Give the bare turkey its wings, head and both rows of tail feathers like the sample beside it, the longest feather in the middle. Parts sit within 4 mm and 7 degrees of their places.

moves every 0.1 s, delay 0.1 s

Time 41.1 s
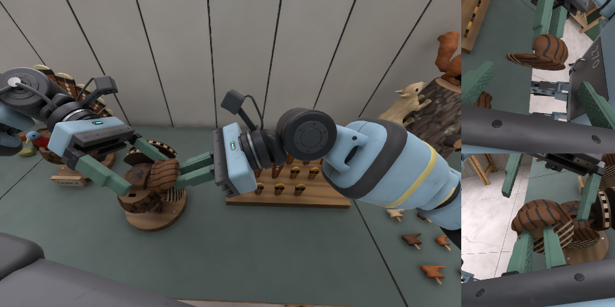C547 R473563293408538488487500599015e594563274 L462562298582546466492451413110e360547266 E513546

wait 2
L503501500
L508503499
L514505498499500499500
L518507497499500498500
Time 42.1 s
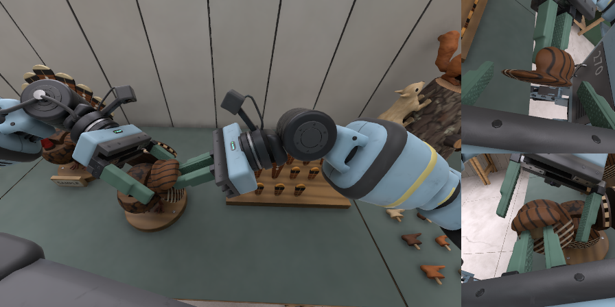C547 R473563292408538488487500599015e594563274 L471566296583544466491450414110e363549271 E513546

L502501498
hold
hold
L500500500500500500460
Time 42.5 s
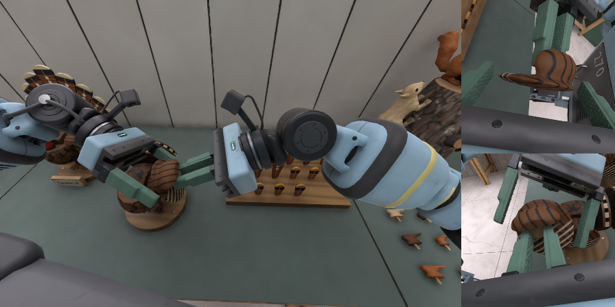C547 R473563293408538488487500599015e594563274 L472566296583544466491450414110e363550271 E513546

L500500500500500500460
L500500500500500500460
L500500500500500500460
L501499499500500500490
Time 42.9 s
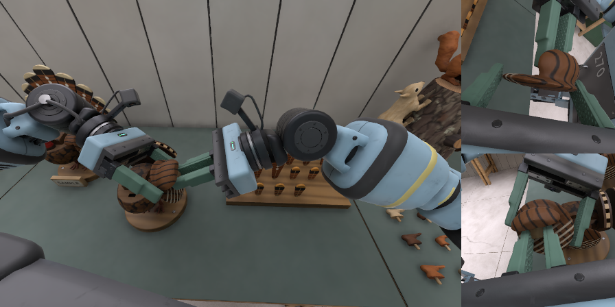C547 R473563292408538487486500599015e594563274 L472567296583544466491450414087e363550271 E513546

L501499499500500499490
L500499499500500499490
L500499499
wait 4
R500501501500500500520
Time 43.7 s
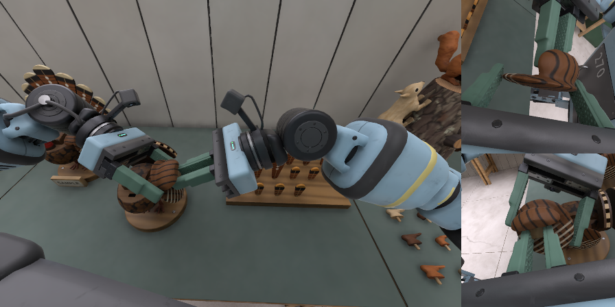C547 R473563292408538487486500599015e594563274 L472567296584543467491451414087e363550271 E513546

hold
hold
hold
hold
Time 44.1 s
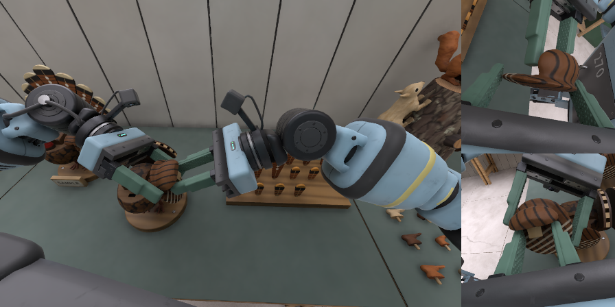C547 R473563292408538487486500599035e594564274 L472566296584543466491451414087e363550271 E513546

hold
R503498501
R509496501
R519493501
R530490501
R539487498499501498500
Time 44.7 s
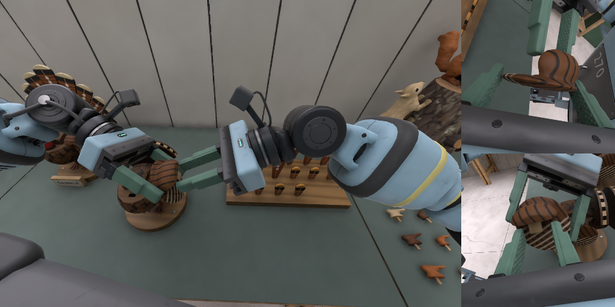C547 R479561293408538487486500599035e599563271 L472566296584543466491451414087e363550271 E513546

R546486492497502496500e535487479
R550486486496502495500e537484475 L497499500500500501500
R550487483495502494500e537485471 L492497499500501502500
R549489481493503493500 L481494498500502505500
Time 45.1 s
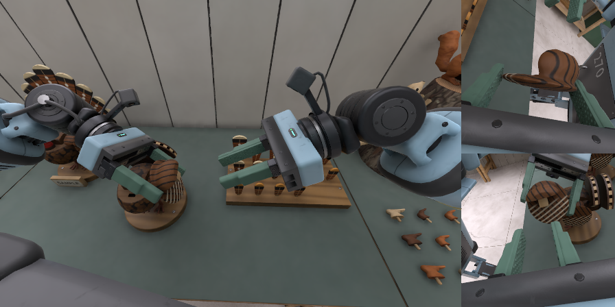C547 R499555289410542488490505599035e615557260 L471566296583544466491450414087e362549270 E513546

R549489480492504492500 L469491499500503508500
R549490479491505492500 L458491501500504510500
R549490479490506492500e528484462 L450495504500505512500
R550489479489506492500e526481459 L449502507500505513500
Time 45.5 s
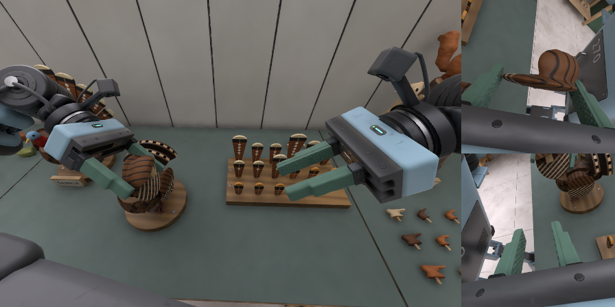C547 R521550281415551489498518598035e628551245 L457562295576553462493449414087e359546264 E513546

R550489479489506492500 L454510511499505513500
R550489479490506492500 L463514513499504510500
R550490480491506491500 L473516513499503507500
R549489480493506492500 L481514511500502506500
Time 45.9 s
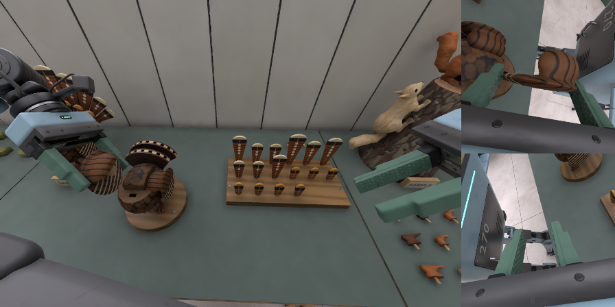C547 R540546274420558489509530595035e635547232 L440566299565563458496448415087e358545262 E513546

R547490481495505493500 L487512509500501504500
R543491483496504494500 L487514510500501504500
R536492485497502494500 L484521514500501505500
R528494489498501495500 L483525516500502505500
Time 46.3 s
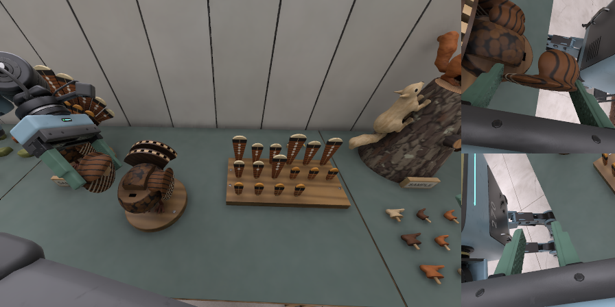C546 R562541265426567491521536591035e640543213 L432573304559568456498447415087e359547264 E513546

R520496493498501497500 L487527516500502505500
R513497495 L495524512
R506499498500500499500 L503517507
R502500499500500499500 L506511504501500501500
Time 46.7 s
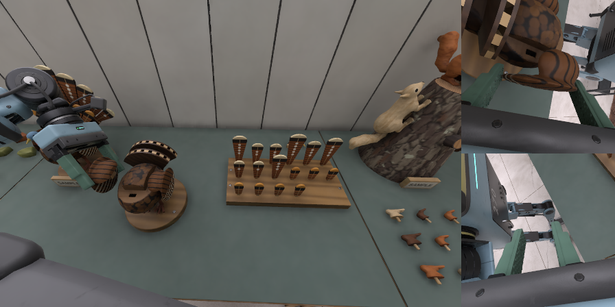C547 R569540262428569490523537590035e640542210 L427583309554571455499447415087e360549267 E513546

hold
L501501500
hold
L500500500
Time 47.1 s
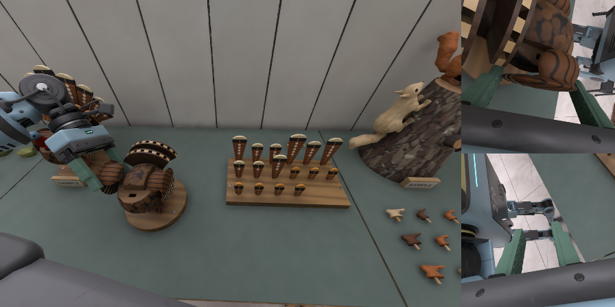C547 R570540262429570490524537590035e640542210 L429586310554571455499447415087e361550268 E513546

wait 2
L501502502
L501503503
L501503503
hold
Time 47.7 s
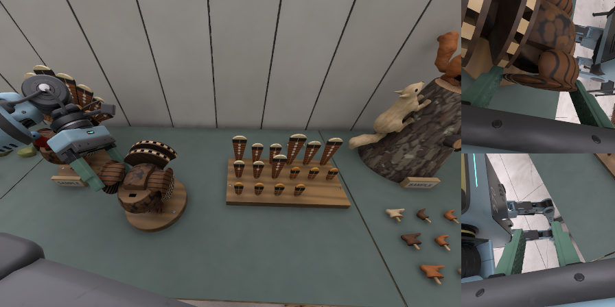C547 R570540262429570490524537590035e640542210 L429587311554571455499447415087e362550269 E513546

hold
hold
L501503500499501499500
L502505500
L502505500
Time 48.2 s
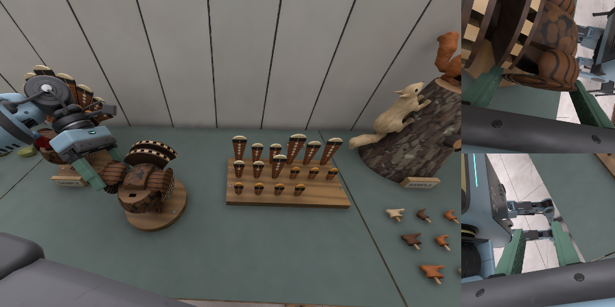C547 R570540262429570490524537590035e640542210 L429588311554571455499447415087e362551269 E513546

L501504500
L500504500
L500504500
L500503500
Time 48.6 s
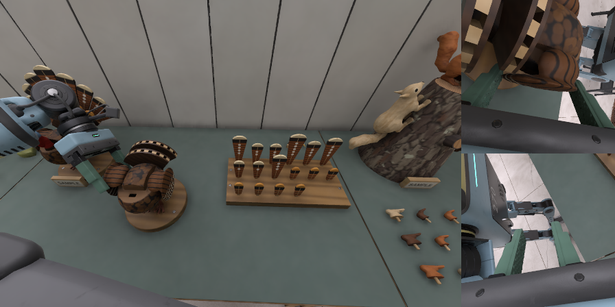C547 R570540262429570490524537590035e640542210 L430590311554571454498447416087e362551270 E513546

hold
hold
hold
L500503500e500496501
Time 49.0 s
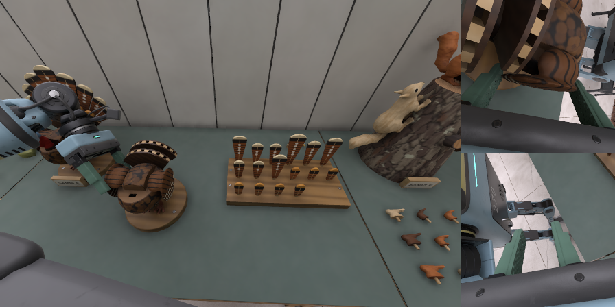C547 R570540262429570490524537590035e640542210 L430590311554571454498447416087e362551270 E513546

Re501497498 L500506500
L500506500
L500505500500500500510
hold
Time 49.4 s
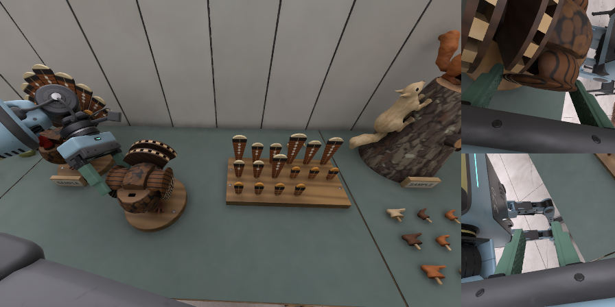C547 R570539262429570490524537590035e641541209 L430592311554571454498447415087e362550270 E513546

hold
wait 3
L497497503
L494493505
L491488508
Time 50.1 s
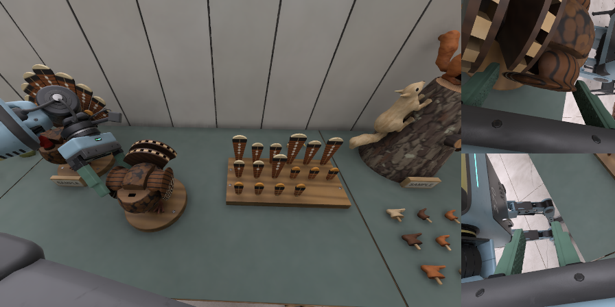C547 R570539262429570490524537590035e640541209 L429592312554571454498447415097e362550270 E513546

L490484509
L492479508
L494473506500500501500
L496464503
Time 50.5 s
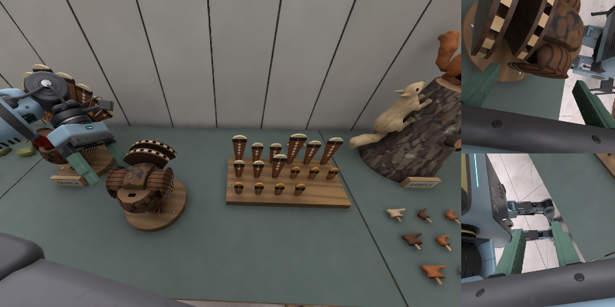C547 R570539262429570490524537590035e641541209 L425584315554571454498447415097e363549271 E513546

L497457502
L498456502
L499458502500500500500
L499464501
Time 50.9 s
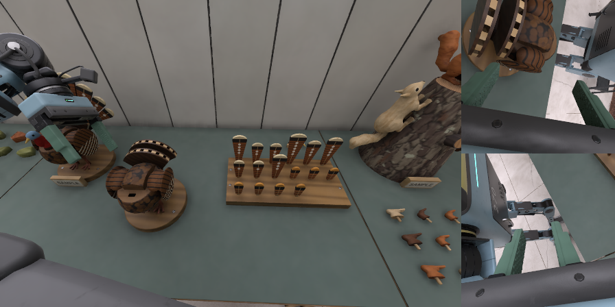C547 R570539262429570490524537590035e640541209 L424568316554571454498447415097e364546273 E513546

L500470500
L500478501
L499485501e502493503
L500492500
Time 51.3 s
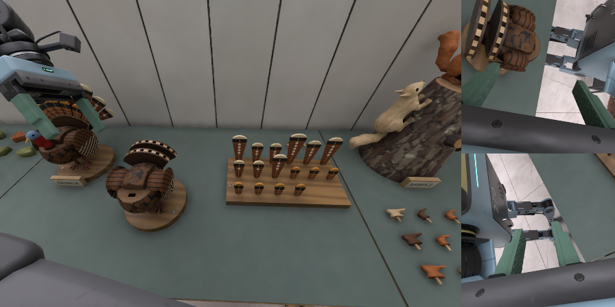C547 R570539262429570490524537590035e640541209 L424553316554571454498447415097e366543276 E513546

L500497500
L500500500500500501500
hold
hold
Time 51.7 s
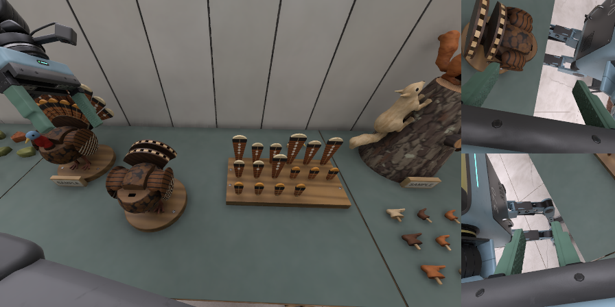C547 R570539262429570490524537590035e641541209 L424552316553571454499447415097e366542276 E513546

B500500499
B503497492
B507492477
B512487461
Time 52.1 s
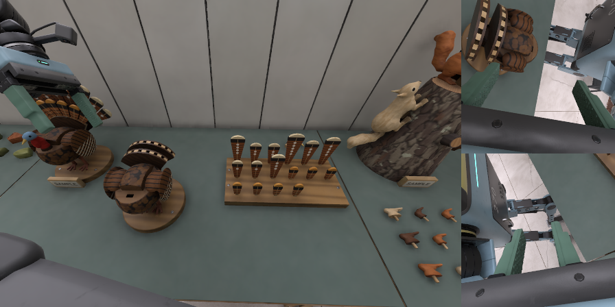C546 R570539262429570490524537590035e641541210 L424552316554571454498447415097e366542275 E513546

L503500501500500500500 B517483447
L502500501 B520479439
B522477432
B522476431
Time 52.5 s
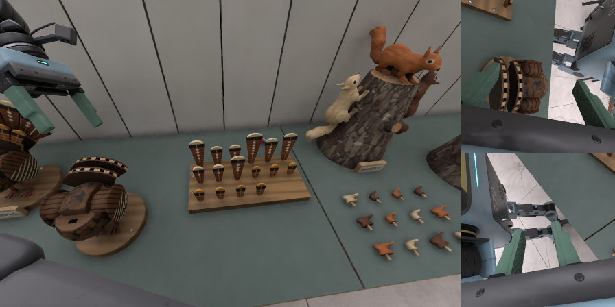C547 R570539262429570490524537590035e639541212 L424552316554571454498447415097e363542272 E513546

B522477433
B519480439
B516484450
B511488464
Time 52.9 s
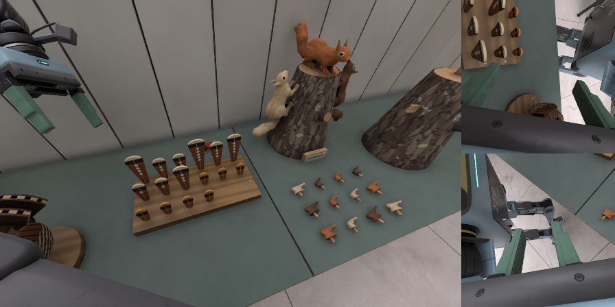C547 R570539262429570490524537590035e640541209 L424552316554571454499447416097e366542276 E513546

B506493480
hold
hold
hold
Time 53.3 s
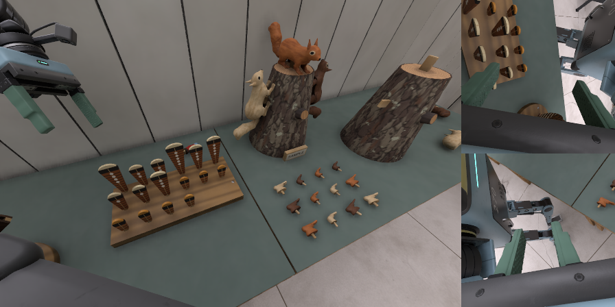C547 R570539262429570490524537590035e640541209 L424552316554571454499447415097e366542276 E513546

hold
hold
hold
hold
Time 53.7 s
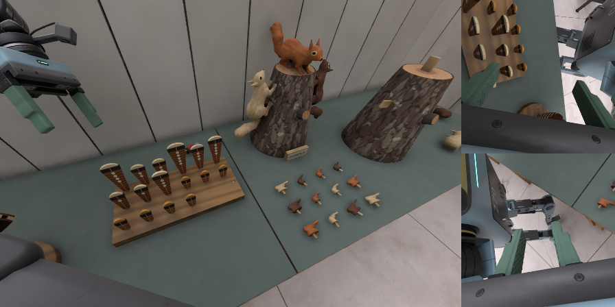C547 R570539262429570490524537590035e640541209 L424552316554571454499447415097e366542276 E513546

E502500
E516496
E544487
E578476
E605468
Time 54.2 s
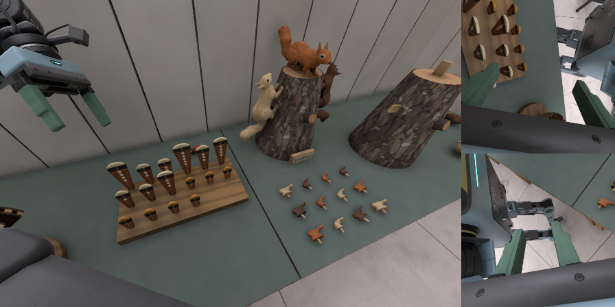C545 R573540254428570498533537587035e638541194 L433553323549571449490447416097e371543289 E519544

E615465
E607468
E581475
hold
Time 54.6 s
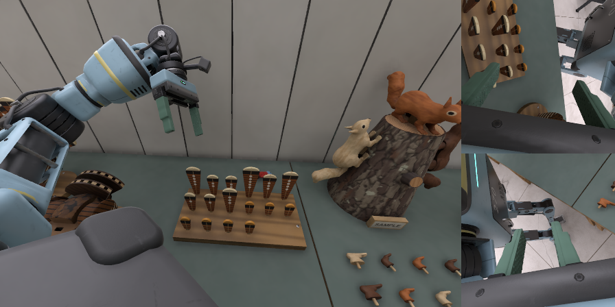C537 R577543217435570530569537563035e608545134 L483556341521571433453447430097e413546339 E546536

hold
hold
hold
hold
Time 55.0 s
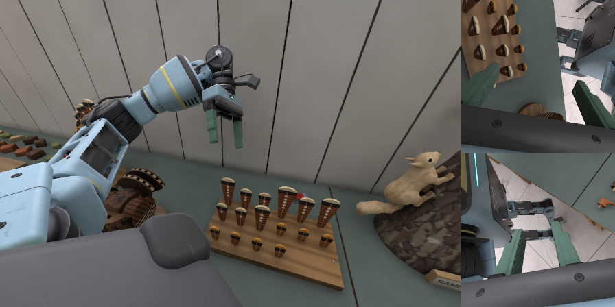C535 R575544208439570537575537555035e597545122 L496557342513571431446447435097e426547347 E552534

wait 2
L505504501502500501492
L511509503504499502470
L520517505506498503500
L528523507509497505480
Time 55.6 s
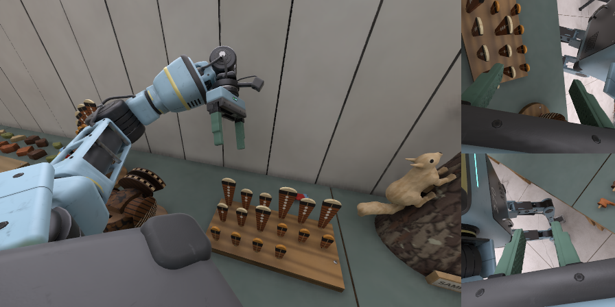C535 R575544208439570537575537555035e596545122 L499559343512574434447448433073e430547349 E552534

L536529509512495507500
L540531511513492508500
L539531511513490509500
L537530510513490509500
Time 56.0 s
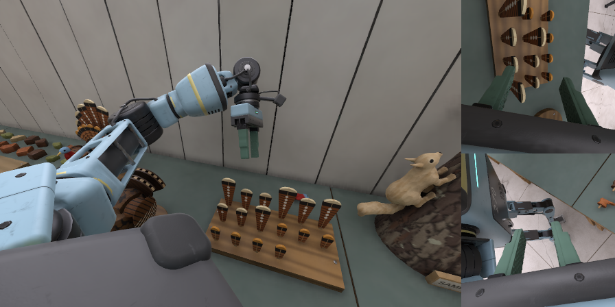C535 R575544208439570537575537555035e596545122 L515572347508585448460455421060e444549351 E552534

L535528509512489508500
L534527509512488508500e529499498
L534526509512487507500
L535526510512487506500
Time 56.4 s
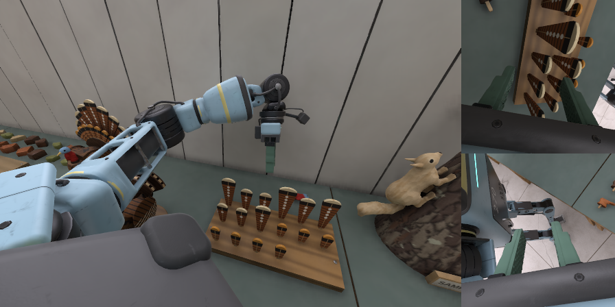C535 R575544208439570537575537555035e596545122 L530585352502593464480465408060e458549350 E552534

L536529510513488506500
L537530510514489505500
L537530510513490504500
L536531510513492504500
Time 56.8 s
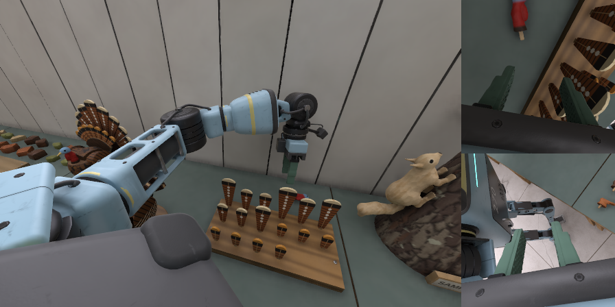C535 R575544208439570537575537555035e596545122 L543596356498598480497480402060e470551348 E552534

L530529508511494503500
L523525506509496501500
L514520504506498500500
L508516502503499500500
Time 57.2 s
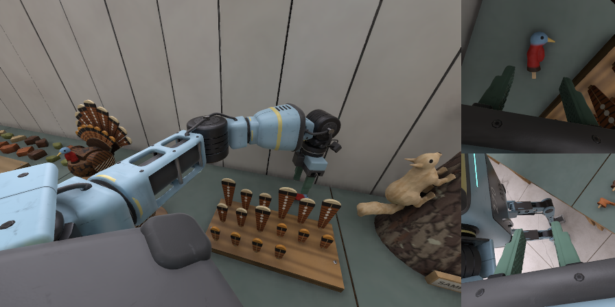C535 R575544208439570537575537555035e596545122 L557609360494600496508497400060e486554342 E552534

L504509501
hold
L500501500
hold
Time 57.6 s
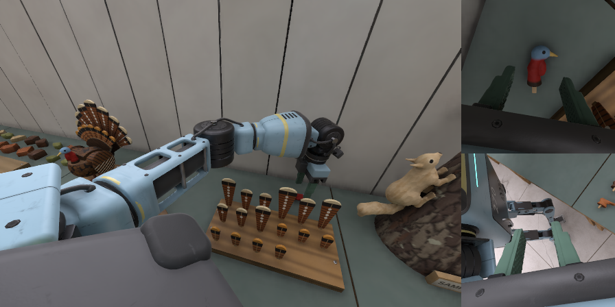C535 R575544208439570537575537555035e596545122 L558613360494600498508498400060e488555341 E552534

hold
hold
L500505500
L500511500
L500517499
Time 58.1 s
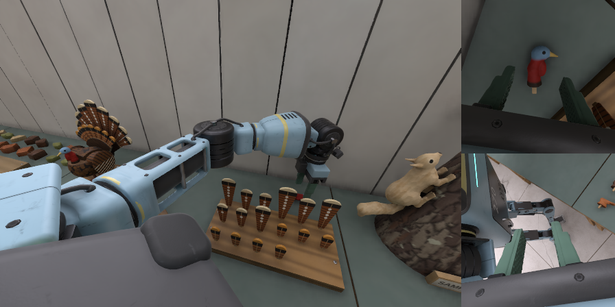C535 R575544208439570537575537555035e596545122 L558614360494600498508498400060e487556341 E552534

L500519499500501500500
L500517499
L499512500
L499506500
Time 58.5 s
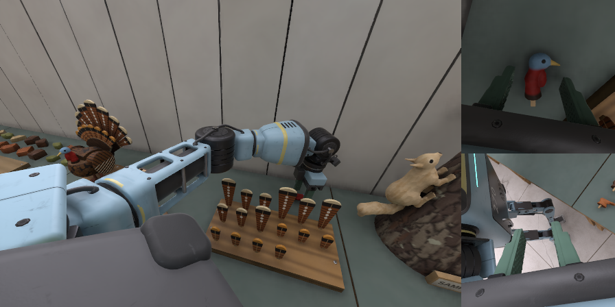C535 R575544208439570537575537555035e596545122 L558622360494600498507498400060e488560340 E552534

hold
L500501500
hold
hold
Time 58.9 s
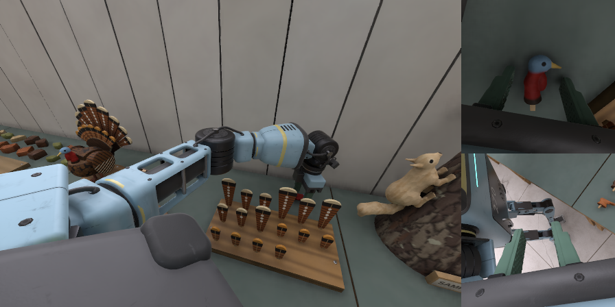C535 R575544208439570537575537555035e596545122 L558623360494600498507498400060e488560340 E552534

hold
L500501500
L500502501501500501460
L500502501501500501460
L500500500500500500460
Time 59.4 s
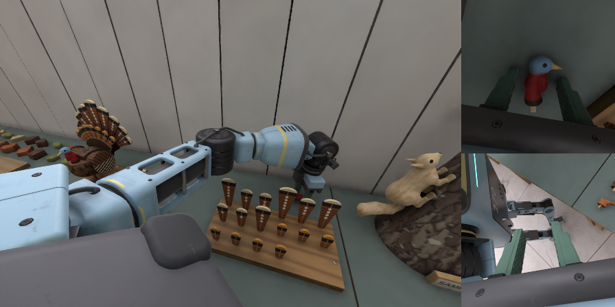C535 R575544208439570537575537555035e596545122 L558623360493600499507499400044e488560340 E552534

L500500500500500500463
hold
hold
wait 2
L500495500
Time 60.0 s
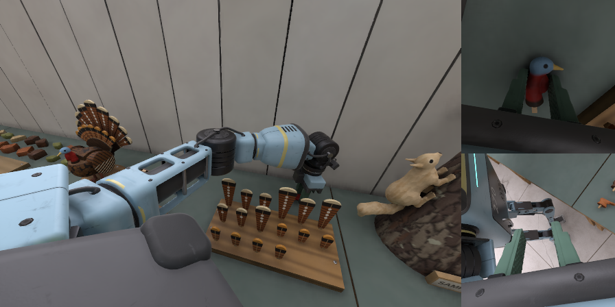C535 R575544208439570537575537555035e596545122 L558623360493600499507499400028e488560340 E552534

L499488500
L498476498
L495467495
L491459490
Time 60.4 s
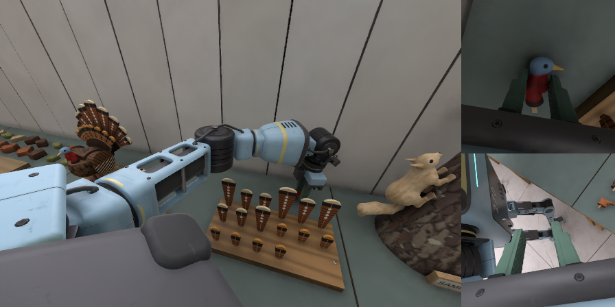C535 R575544208439570537575537555035e596545122 L557616359494600499507499400028e486556342 E552534

L488456487
L486454485e484477508
L485455484
L485457483
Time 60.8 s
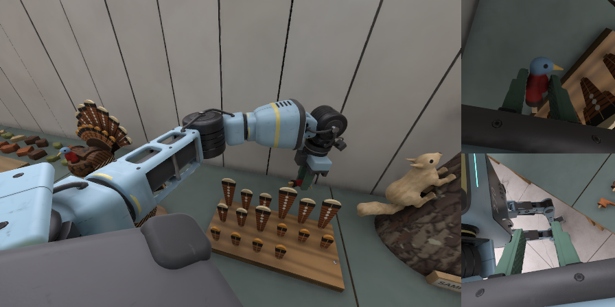C535 R575544208439570537575537555035e596545122 L553600354494600499507499400028e481549344 E552534

L486461484500499500500
L488467487e492481502
L490473490e492478501
L493481492e494482501
